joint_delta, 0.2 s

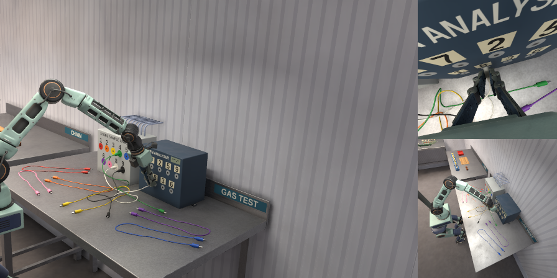R joints -1 37 -29 93 46 36 -52, 653 -179 88, 46 -1 -89, -2 -100 0, 12. Torso joints 297. Base. Camera -483 -1447 741, 75 62 -24, 65 -76 8

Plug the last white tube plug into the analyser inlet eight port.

R513482525530530455461488 B501500500
